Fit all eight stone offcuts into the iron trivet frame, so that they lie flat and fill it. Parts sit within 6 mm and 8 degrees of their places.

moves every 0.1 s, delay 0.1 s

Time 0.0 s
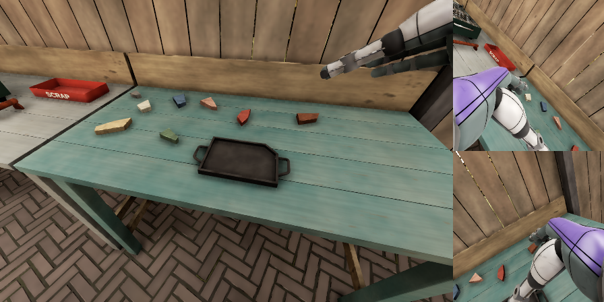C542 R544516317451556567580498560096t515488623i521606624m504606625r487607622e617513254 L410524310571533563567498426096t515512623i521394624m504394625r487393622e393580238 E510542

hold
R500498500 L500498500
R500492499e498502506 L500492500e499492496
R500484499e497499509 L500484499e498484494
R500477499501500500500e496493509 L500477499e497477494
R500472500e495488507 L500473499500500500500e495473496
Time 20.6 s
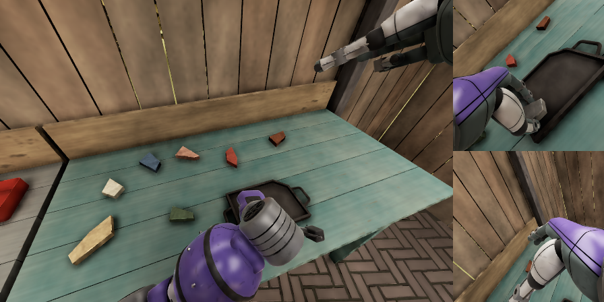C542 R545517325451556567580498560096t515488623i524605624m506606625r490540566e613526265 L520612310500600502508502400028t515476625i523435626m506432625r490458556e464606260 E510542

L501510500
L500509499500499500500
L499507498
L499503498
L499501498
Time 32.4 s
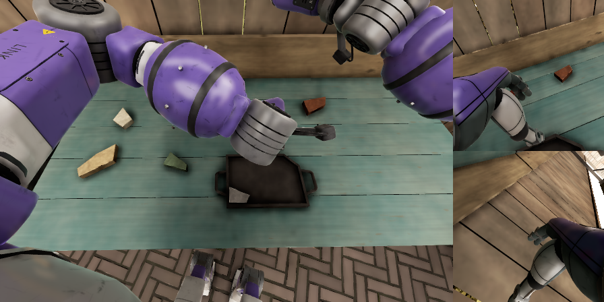C560 R534537377511502599401502511096t515488623i524605624m506606625r490540566e602546273 L535590321536593511501511401067t515494625i524412625m507412626r490460566e451537323 E515560

R501566493460509514500e491505507
R503561486460509514500e493506505
R510552481461511516500e495508501
R521543477461515517500e499511496
R532531476465518516500e503513491
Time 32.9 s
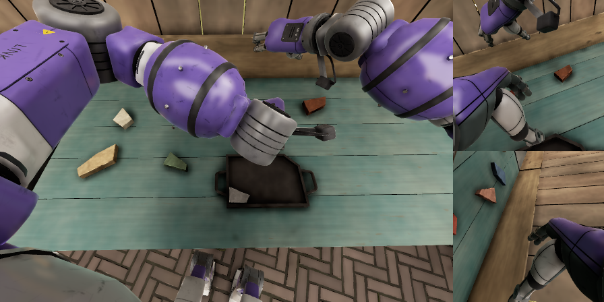C560 R537572372517570570406491531096t515488623i524605624m506606625r490540566e598550276 L535590321536593510501511401067t515494625i524412625m507412626r490460566e451537323 E515560

R538521477471518515500e506513488
R537513479477517513500e507511488
R533510480480515511500e506510489
R528508482483512509500e505508490
R523505483485510508500e504506492
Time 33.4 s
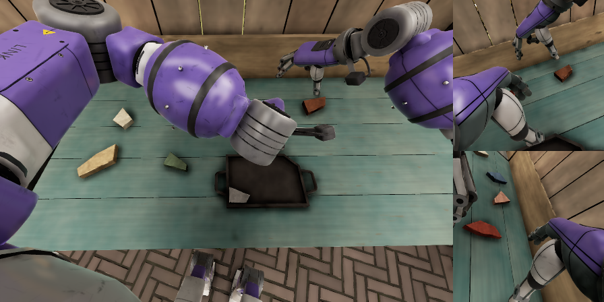C560 R554585359508597523422492562096t515488623i524605624m506606625r490540566e601556270 L535590321536593510501511401067t515494625i524412625m507412626r490460566e450537323 E515560

R518505485488508506500e503505493
R513503489491506504500e502504495
R509502492494504503500e502502496
R505501496497502502500e501501498
R502500499
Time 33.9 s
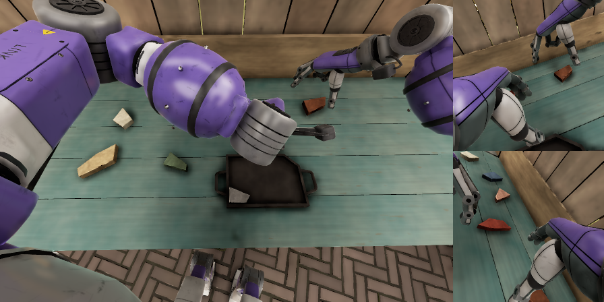C560 R563587351499600502432498573096t515488623i524605624m506606625r490540566e603558267 L535590321536593510501511401067t515494625i524412625m507412626r490460566e450537323 E515560

hold
hold
R499500500i500498501 L499500500
R494502501499497500500t500506501i500491501m500494500 L493500503500498501500
R486505503499494500500t500511501i500486501m500488500 L483501506499495502500
R472509506500488500500t500511501i500488500m500488500 L466503512498490505500e479497499
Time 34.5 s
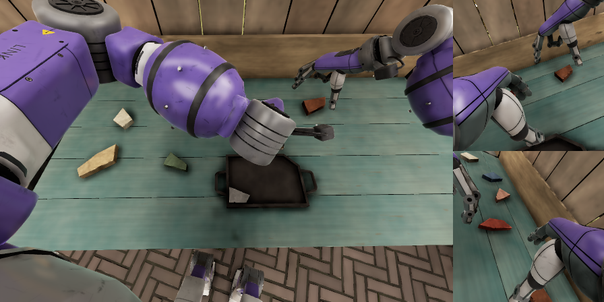C560 R562587351499600501431498573096t515489623i524602625m506605625r490540566e602559267 L534591321536593511502511401067t515494625i524412625m507412626r490460566e450537323 E515560

R461513507500482500500t500512500i500490500m500488500 L452505517498486507500e471495497
R453516508500479500500t500513500i500491500m500488500 L444505520497483507500e464495495
R450517509500477500500t500506500i500496500m500494500 L440505520496482507500e460495492
R450519509500477500500t500506500i500497500m500495500 L440505517496483508500e460496490
R452516509501478500500t500504500m500498500 L441504515496484507500e461495487
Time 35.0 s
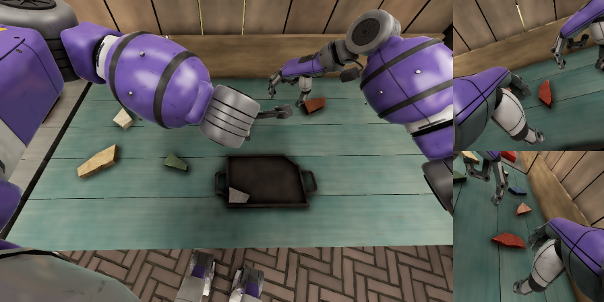C560 R542594354498600500412499548062t515508624i524584626m506586625r490540566e590560278 L509593329523596513525507403067t515494625i524412625m507412626r490460566e434535320 E515560

R456517508501480500500t501516499i499492500m500493499r500501498 L441506511496485507500e459495485
R462517507500483500500t500502500i500499500m500499500r500501500 L439506509496486506500e458497480
R474514506500488500500t500497500r500500501 L441505505496487505500e458496477
R483512503500492500500m500502500 L440505501496488505500e457496473
R493506501 L442505497496490504500e458496469
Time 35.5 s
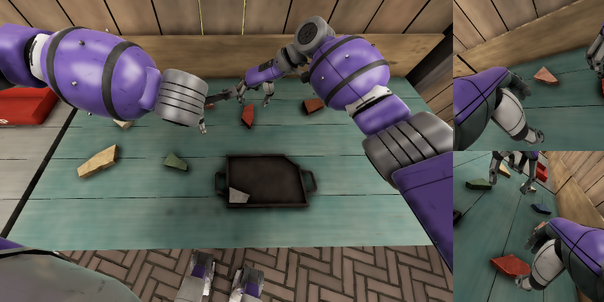C560 R522603358498600500401498517053t515514624i524582626m506583625r490541566e570559288 L478596335509599510549504413067t515494625i524412625m507412626r490460566e412533311 E515560

L442505494497491504500e459496465
L442505490497491503500
R500500500 L440506486497492503500
L440506482497493502500
L440506479498494502500
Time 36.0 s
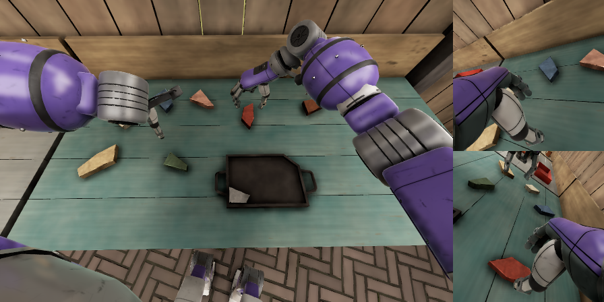C560 R520605358498600500401498514057t515511624i524583626m506583625r490540566e568559289 L444599329502600505563502422067t515494625i524412625m507412626r490460566e387531285 E515560

L442506477498495502500
L442507475498496502500
L448506477499497501500e483495434
L454507479499497501500
L467508484
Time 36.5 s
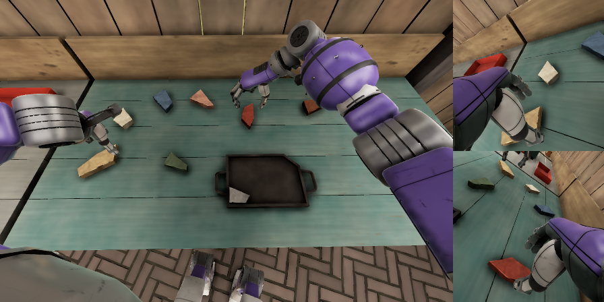C560 R520604358498600500401498514057t515511624i524583626m506583625r490540566e568559289 L418602318499600502568502427067t515494625i524412625m507412626r490460566e377529257 E515560

L479507490
L491504496
L497502499500499500500
hold
hold
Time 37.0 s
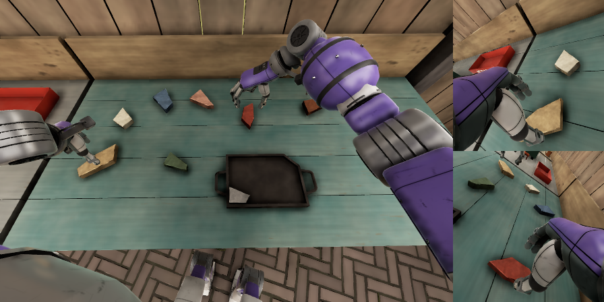C560 R520604358498600500401498514057t515511624i524583626m506583625r490540566e568559289 L408604313499600501570501428067t515494625i524412625m507412626r490460566e376527245 E515560

L500511499t500498500i500504501m500503500
L499521499500499500500t500496500i500506501m500505500
L499524499i500505500m500505500
L500520500t500496500m500505500
L500515500t500496500i500504500m500505500
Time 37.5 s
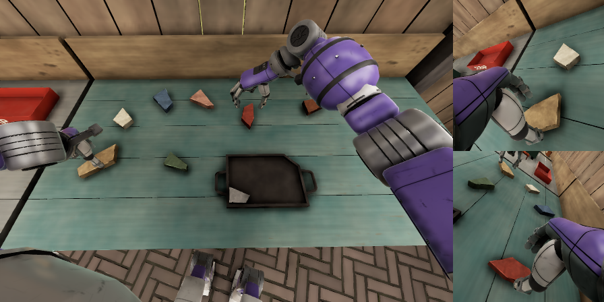C560 R520604358498600500401498514057t515511624i524583626m506583625r490540566e568559289 L408611313499600501571501429059t515491625i524417626m506416626r490460566e376528249 E515560

L500509500i500505500m500506500
L500504500t500496500i500505500m500506500
Lt500496500i500505500m500506500
Lt500496500i500506500m500506500
Lt500501500i500506500m500501500
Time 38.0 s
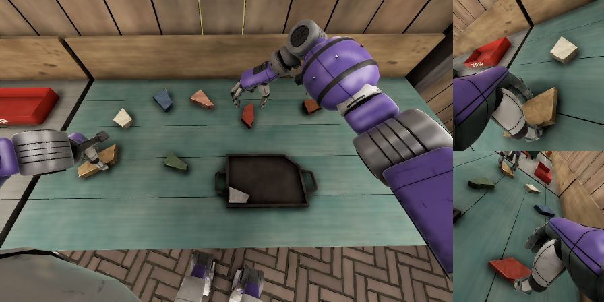C560 R520604358498600500401498514057t515511624i524583626m506583625r490540566e568559289 L407615313499600501571502429047t515486625i524424626m506424626r490460566e376528253 E515560

Lt500496500i500502500m500502499
Lt500490499i499502499m500504498r500500498
Lt501486498i499504499m500506498r500500497
hold
L500498500t501487498i500507499m500507498r500500497
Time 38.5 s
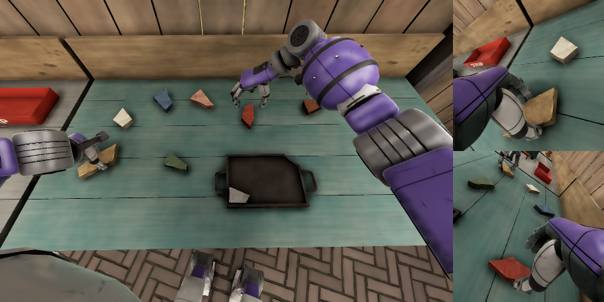C560 R520604358498600500401498514057t515511624i524583626m506583625r490540566e568559289 L407615313499600501571501429044t515485625i523425626m507426625r490460563e376528253 E515560

L500494500r500500497
L500487500
L502482501r500499497
L508478504500504500500e500501491
L517477509500509500500
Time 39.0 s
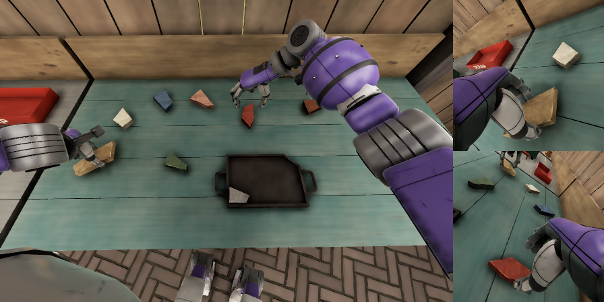C560 R520604358498600500401498514057t515511624i524583626m506583625r490540566e568559289 L408610313499600501570502429044t515485624i524425626m507426625r490459559e376527250 E515560

L533480519500518500500r500499498
L548485526500526500500
L557490529500531500500
L558493527500531500500r500499499
L560496524500533500500
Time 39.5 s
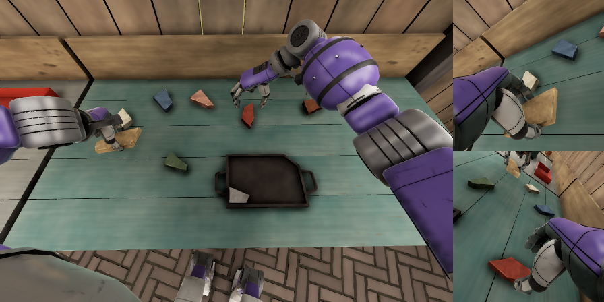C560 R520604358498600500401498514057t515511624i524583626m506583625r490540566e568559289 L432602326499600501532501405044t515485624i524425626m507426625r490458557e378529264 E515560

L559498519501532500500
L557500512501532500500
L557500507500532499500
L554500500500532499500e517500531
L555499493500532500500
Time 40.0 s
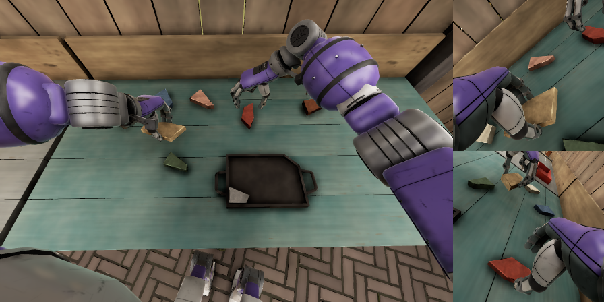C560 R520604358498600500401498514057t515511624i524583626m506583625r490540566e568559289 L459602332500600501481502402044t515485624i524425626m507426625r490457556e384532280 E515560

L554498486500532500500
L553500480500532500500
L552500474500532499500
L551500468500532499500e526500529
L550500463500532499500e531499530
